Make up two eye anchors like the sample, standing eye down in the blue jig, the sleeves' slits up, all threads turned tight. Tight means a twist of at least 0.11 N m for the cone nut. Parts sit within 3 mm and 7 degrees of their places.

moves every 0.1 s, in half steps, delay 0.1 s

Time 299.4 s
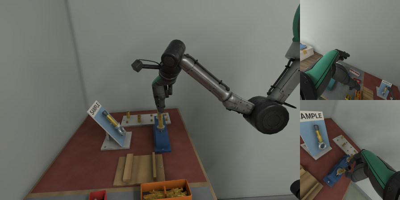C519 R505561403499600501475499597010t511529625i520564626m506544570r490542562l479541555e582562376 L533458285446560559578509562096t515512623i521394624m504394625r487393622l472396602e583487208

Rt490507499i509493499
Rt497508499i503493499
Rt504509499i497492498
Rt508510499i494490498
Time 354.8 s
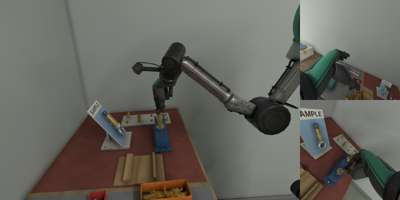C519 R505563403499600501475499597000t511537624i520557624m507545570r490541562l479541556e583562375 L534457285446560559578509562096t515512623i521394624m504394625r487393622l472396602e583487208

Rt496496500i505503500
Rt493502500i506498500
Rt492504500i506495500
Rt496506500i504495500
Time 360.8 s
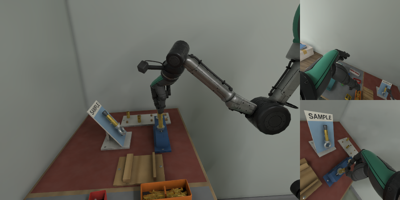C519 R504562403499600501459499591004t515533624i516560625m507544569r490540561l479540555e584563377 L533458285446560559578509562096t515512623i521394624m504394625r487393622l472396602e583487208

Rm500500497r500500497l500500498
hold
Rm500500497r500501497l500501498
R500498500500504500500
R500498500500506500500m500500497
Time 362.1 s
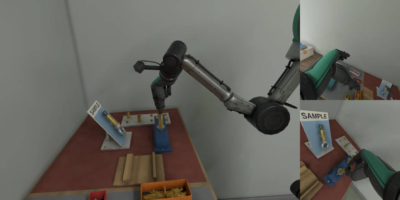C519 R504562403499600501469499595005t514533624i516560625m507545563r490543556l478541551e582562376 L533458285446560559578509562096t515512623i521394624m504394625r487393622l472396602e583487208

R500498500500506500500
R500498500500506500500
hold
hold
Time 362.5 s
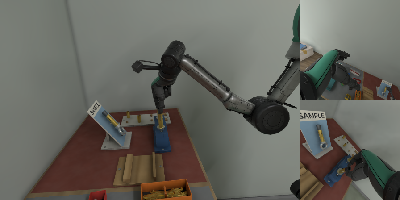C519 R504562403499600501473499596005t514533624i516560625m507545563r490543556l478541551e582562375 L533458285446560559578509562096t515512623i521394624m504394625r487393622l472396602e583487208

Rt504517494i502484494
Rt506530486i505471486m499500501r500499501l500500501
Rt508543475i509460475
hold
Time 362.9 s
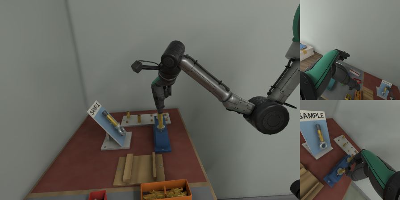C519 R504562403499600501473499596003t515534624i516560625m506545564r490543556l478541552e582562375 L533458285446560559578509562096t515512623i521394624m504394625r487393622l472396602e583487208

Ri509458474m500500499r500501499l500500499
Ri509458473
R502500499500502500500
R502500499500506500500
R500500500500506500500
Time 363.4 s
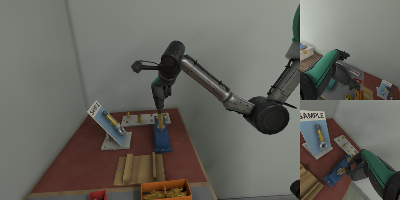C519 R504562403499600501474499596002t515536623i516561625m506545563r490543556l478541551e582562375 L533458285446560559578509562096t515512623i521394624m504394625r487393622l472396602e583487208

R500498500500506500500
R500498500499508498500
R500500500499508498500
R500500500500508500500
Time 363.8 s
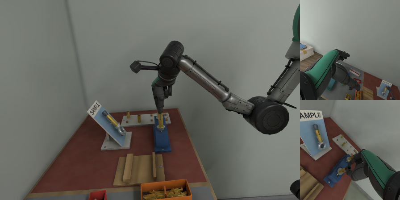C519 R504562403500600501479499598002t514536623i516561625m506545563r490543556l478541551e580561375 L533458285446560559578509562096t515512623i521394624m504394625r487393622l472396602e583487208

R502498499500506500500
R502498499498506501500
R500498500498508501500
R500498500500508500500t510540477
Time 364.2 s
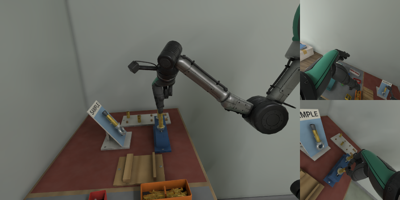C519 R504562403499600501483499599002t513536623i516561625m506545563r490543556l478541551e580561374 L533458285446560559578509562096t515512623i521394624m504394625r487393622l472396602e583487208

R500500500500508500500
R500500500500506500500
R500498500500506500500
R502498499500508500500
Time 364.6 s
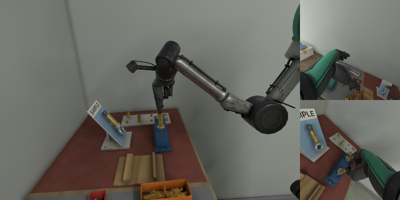C519 R504562403499600501488499599002t513536623i516561625m506545563r490543556l478541551e579560373 L533458285446560559578509562096t515512623i521394624m504394625r487393622l472396602e583487208

R500500500500508500500e494496485
R500500500500508500500t512540476e495496483
R499498498500506500500e494496485
R502498499500506500500
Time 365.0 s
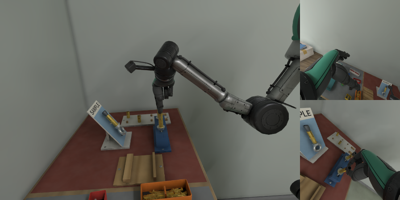C519 R504562403499600501493499600002t512536623i516561625m506545563r490543556l478541551e578559371 L533458285446560559578509562096t515512623i521394624m504394625r487393622l472396602e582487208

hold
hold
R500500500500502500500
R500500500500504500500
hold
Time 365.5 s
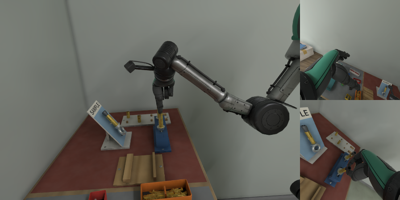C519 R504562403499600501495499600002t513536623i516561625m506545563r490543556l478541551e578559370 L533458285446560559578509562096t515512623i521394624m504394625r487393622l472396602e582487208

hold
R500500500500502500500t513540476i509458473e497496490
R500498500500504500500
hold
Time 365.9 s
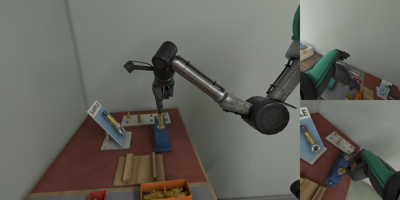C519 R504562403499600501497499600002t514536623i516561625m506545563r490543556l478541551e577559369 L533458285446560559578509562096t515512623i521394624m504394625r487393622l472396602e583487208

R502500499500504500500
hold
R500500500499504498500
R500498500499506498500e493494489
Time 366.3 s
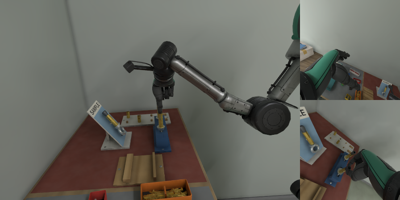C519 R504562403499600501499499600002t514536623i516561625m506545563r490543556l478541551e577559369 L533458285446560559578509562096t515512623i521394624m504394625r487393622l472396602e583487208

R500498500500506500500
R500500500500500500500
hold
hold
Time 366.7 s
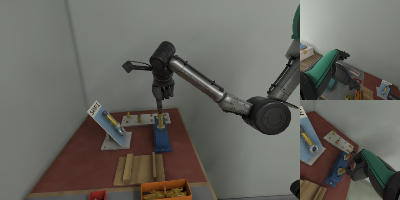C519 R504562403500600501500499600002t514536623i516561625m506545563r490543556l478541551e577558368 L533458285446560559578509562096t515512623i521394624m504394625r487393622l472396602e583487208

hold
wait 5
Rt513541476i510458474
hold
hold
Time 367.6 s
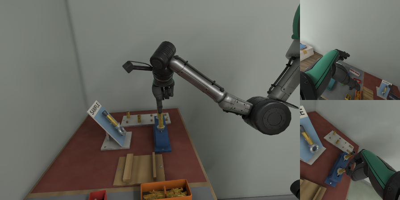C519 R504562403500600501500499600002t516536623i516561625m506545563r490543556l478541551e577558368 L533458285446560559578509562096t515512623i521394624m504394625r487393622l472396602e583487208

R500500500500492500500e504504514
R500498500500486500500e510510522
R500498500500482500500
R500500500500482500500t508541476e512508522
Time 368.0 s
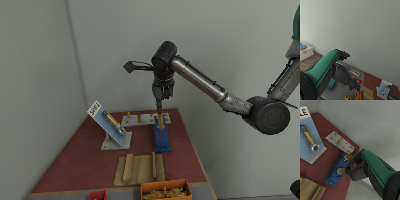C519 R504562403500600501493499600002t519535624i516561625m506545563r490543556l478541551e578560371 L533458285446560559578509562096t515512623i521394624m504394625r487393622l472396602e582487208

R500498500500488500500
hold
hold
Rt504531485i507467483
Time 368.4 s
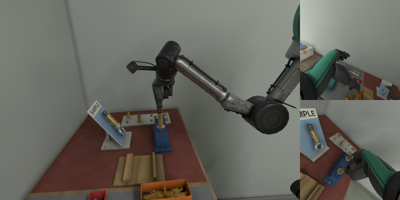C519 R504562403500600501486499599002t520536624i516561625m506545563r490543556l478541551e579560373 L533458285446560559578509562096t515512623i521394624m504394625r487393622l472396602e583487208

Rt501511496i502488496
Rt500499500i500501500
Ri500502500
Rt501499500i500502500
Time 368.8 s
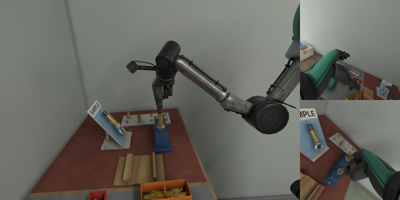C519 R504561403500600501486499599006t519533624i515563625m506545563r490543556l478541551e579560373 L533458285446560559578509562096t515512623i521394624m504394625r487393622l472396602e583487208

Rt501499500i500502500
R500500500t500494500i500505500m500500502r500499501l500499501
Rt498492500i500506500r500500503
Rt497495500i500503500m500499507r500498506l501498505
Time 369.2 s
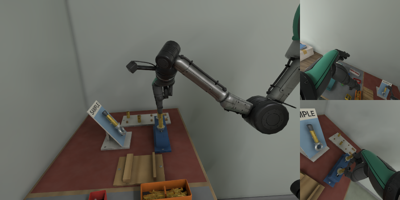C519 R504561403500600501486499599013t519528624i516568625m506545564r490543557l478541552e579560373 L533458285446560559578509562096t515512623i521394624m504394625r487393622l472396602e583487208

Rt497498500i499500500m500500506r500499503l501499504
Rm500500506r500497504l501498504
Ri500499500m500500502r500498504l501499503
Rt499500500m500500502
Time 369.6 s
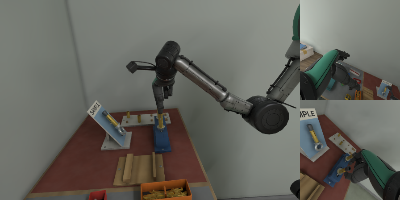C519 R504561403500600501486499599015t516526624i515568625m506544571r490540563l479538557e579560373 L533458285446560559578509562096t515512623i521394624m504394625r487393622l472396602e583487208

Rm500500502
Rr500501502l500500501
R500498500t500496500i500503500m500500502
R500490500t500491500i500509500l500501501
R502478501501498502500t500489500i500510500l500501501
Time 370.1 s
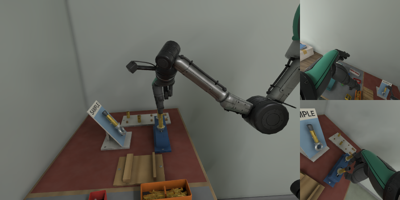C519 R504561403500600501486499599021t515522624i515572625m506544574r490540566l479538559e579560373 L533458285446560559578509562096t515512623i521394624m504394625r487393622l472396602e583487208

R510460506506492507500
R518444514512482515500
R531438533519470526500
R543440553523462531500
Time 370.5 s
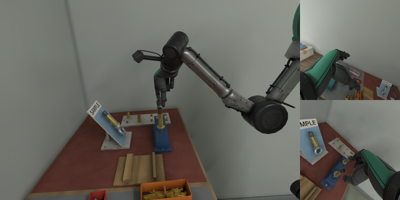C519 R507551406489599508475489596032t515514624i515579625m506544574r490540566l479539559e583562376 L533458285446560559578509562096t515512623i521394624m504394625r487393622l472396602e583487208

R546448575525462533500e588536568
R543456586525466531500e598524596
R534468574519472524500e584512584
R522478552512482515500e558506547
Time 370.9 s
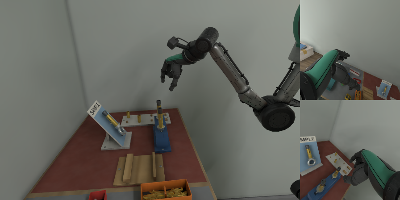C519 R515542422466592518457468584032t515514624i515579625m506544574r490540566l479539559e600567392 L534457286446560559578509562096t515512623i521394624m504394625r487393622l472396602e583487208

R511490526506492507500e529504515
hold
R499498498501500502500
hold
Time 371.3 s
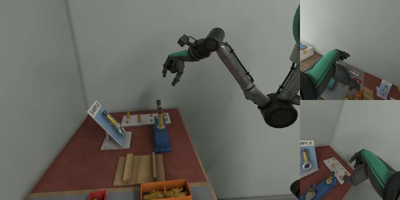C519 R516540425462591519455464582032t515514624i515579625m506544574r490540566l479539559e604568394 L533458285446560559578509562096t515512623i521394624m504394625r487393622l472396602e583487208

hold
hold
hold
R492508500496502493500t500507500i500495500
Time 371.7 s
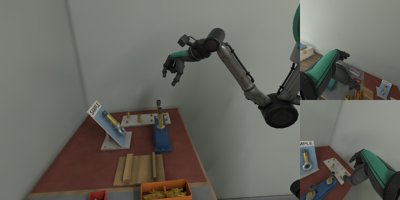C519 R516540425462591519455464582032t515514624i515579625m506544574r490540566l479539559e604568394 L533458285446560559578509562096t515512623i521394624m504394625r487393622l472396602e583487208

R484518500492506486500t500512500i500489500
R469532500486510477500t501512499i501490499m500499499r500500499l500500499
R458544499479514468500t500499500i500499500m500499501r499500500l501500500
R451550496478516462500t500501500i500498500m500500501
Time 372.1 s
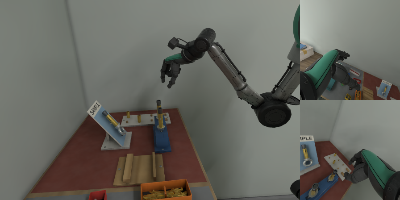C519 R511547424477597512456479587016t515525624i516569625m506543574r490540566l479539559e594565393 L534458285446560559578509562096t515512623i521394624m504394625r487393622l472396602e583487208

R453548496478518462500t501510498i501488498m500500499r500500499l500500499
R466538496482514472500t503529491i504471490m500500497r500500497l500500498
R479524497489508482500t499500501i499501501m500500501r501500500l500500501
R492512500496504491500i497512503m500500502r500500501
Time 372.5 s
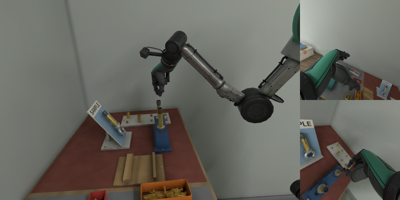C519 R504555423499600501463498593000t517539621i518553621m506543573r490540564l479539558e581560392 L533458285446560559578509562096t515512623i521394624m504394625r487393622l472396602e582487208

Ri497515504r500500502
R500498500
Rt500498500
hold
hold
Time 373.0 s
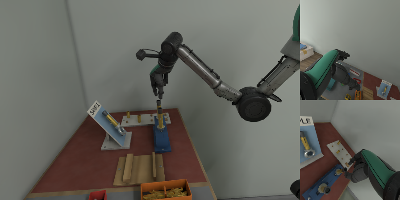C519 R504555423500600501464499593014t515526624i515568625m507543575r490540566l479539560e580559392 L533458285446560559578509562096t515512623i521394624m504394625r487393622l472396602e583487208

hold
R500502500
R500508500
R500514500
R500518500
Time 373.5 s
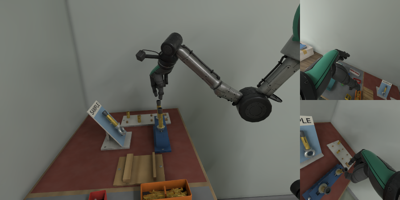C519 R504557423500600501463499593015t515526624i515568625m507543575r490540566l479539560e581560391 L533458285446560559578509562096t515512623i521394624m504394625r487393622l472396602e583487208

R501522502
R502522501499500502500
R502516499
R500510500
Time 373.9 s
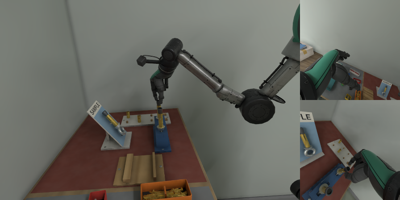C519 R504561423499600500463500593015t515526624i515568625m507543575r490540566l479539560e583561390 L533458285446560559578509562096t515512623i521394624m504394625r487393622l472396602e583487208

hold
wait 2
Rt500503500i499498500
Rt501506500i500495500
Rt500505500
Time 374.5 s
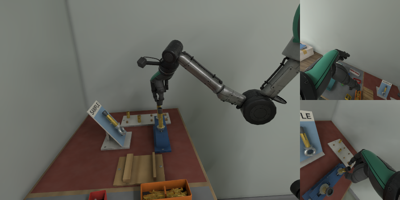C519 R504562423499600500463500593013t515527624i515567625m507543575r490540566l479539560e583561390 L533458285446560559578509562096t515512623i521394624m504394625r487393622l472396602e583487208

Rt500505500i500495500
Rt500504500i500499500
Rt500504500
Rt500502499i501496499
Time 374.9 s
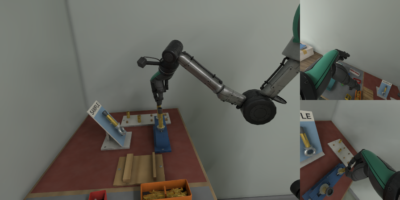C519 R504562423499600500463499593006t515533625i515563626m507543575r490540566l479539560e583561390 L533458285446560559578509562096t515512623i521394624m504394625r487393622l472396602e583487208

Rt500505498i501491498m500500498r500500498l500500498
Rm500500497r500500497
Rt501506498m500500497r500500497l501500497
Rm500500497r500500497
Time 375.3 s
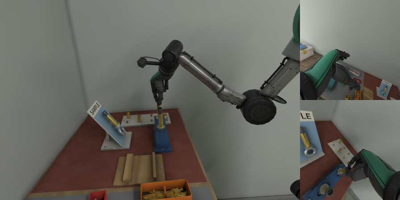C519 R504562423499600500463499593004t515533624i515561625m507544572r490540564l479539558e583561390 L533458285446560559578509562096t515512623i521394624m504394625r487393622l472396602e583487208

Rt501507498m500500497r500500497l501501497
Ri501493498m500500497r500500497
Rm500500497r500500497l500500498
Rm500500497l500500498
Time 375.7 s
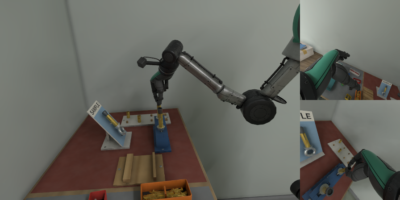C519 R504562423499600500463499593004t515533624i515561625m507544568r490540560l479540555e583561390 L533458285446560559578509562096t515512623i521394624m504394625r487393622l472396602e583487208

R501500502t500508498i501492498m500500497r500501498l500500498
R501500504m500500497l500501498
R502500506r500501498
Ri501492497m500501498l500501499
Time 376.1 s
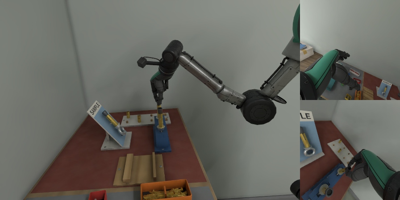C519 R504562424499600500463499593004t515533624i515561626m507544565r490541558l479541552e583561391 L533458285446560559578509562096t515512623i521394624m504394625r487393622l472396602e583487208

R501500504r499501498l500501499
Rt501509497m500501498l500501499
Ri501492498r499501499
hold
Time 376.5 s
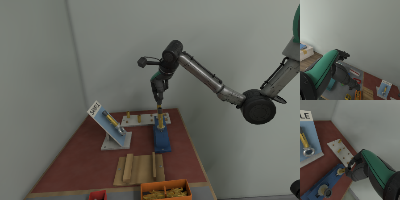C519 R504562424499600500463500593005t515533624i515561625m507545563r490542556l478542551e584561391 L533458285446560559578509562096t515512623i521394624m504394625r487393622l472396602e583487208

hold
Rt500504499i501495499
Rt500499500i500500499
Rt500499500i500501500
Rt500499500i500502500
Rt500498500i500502500
Rt500497500i500503500
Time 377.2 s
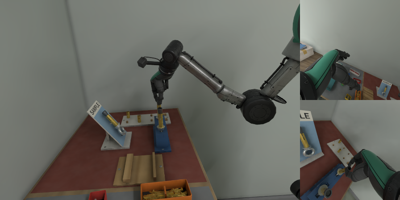C519 R504562425499600500463499593008t515531624i516563625m507545562r489542556l478542551e584561391 L533458285446560559578509562096t515512623i521394624m504394625r487393622l472396602e583487208

Rt500496500i500503500
hold
Ri500502500m500499503r500499502l500499501
Rt500499500m500499506r501497503l501498505
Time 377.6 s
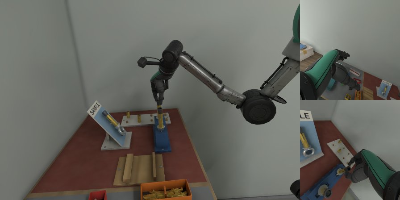C519 R504562425499600500463499593013t515527624i515566625m507545563r490542556l478542551e584561391 L533458285446560559578509562096t515512623i521394624m504394625r487393622l472396602e583487208

Rt500499500r500499506l500499503
Rm499500506r500499504l501498503
Rm499500505r500500503l501498503
Rm500500505r500500502
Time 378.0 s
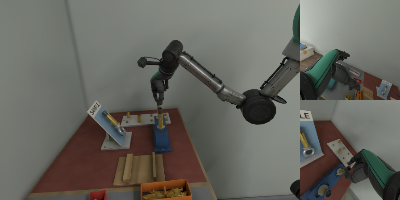C519 R504562425499600500463499593014t515527624i516568625m506544571r490540562l479539556e584561391 L533458285446560559578509562096t515512623i521394624m504394625r487393622l472396602e583487208

Rr500500502
R500494500t500493501i499506500m500500502r500500502l500500501
R500484500t500488501i499512500r500500502l500500501
R508464498503498505500t500489500r500500502
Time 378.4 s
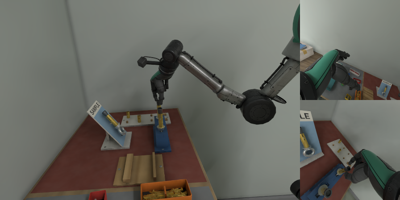C519 R504560425499600500463499593023t515521625i515574626m506544574r490540565l479538558e583561391 L533458285446560559578509562096t515512623i521394624m504394625r487393622l472396602e583487208

R521444493510492516500i500506500l500501501
R537430490520486530500e549520514
R552426495528480542500
R556434500528480542500
